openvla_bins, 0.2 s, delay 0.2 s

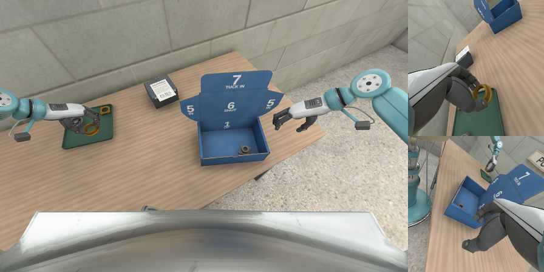R 294 -29 561, -2 50 87, -98 -16 7, 60, tips 15 10 124, 21 84 126, 4 85 125. L -424 -33 596, 2 48 88, -77 56 -29, 37, tips 15 -20 124, 21 -72 126, 4 -71 125. Base. Head 0 60. Camera 594, 0 -50 -87

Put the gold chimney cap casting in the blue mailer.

128 128 128 128 128 128 159 128 128 128 128 128 128 128 128 128 165 131 123 128 131 132 59 128 128 128 128 128 128 128 128 128 128 128 128 128 128
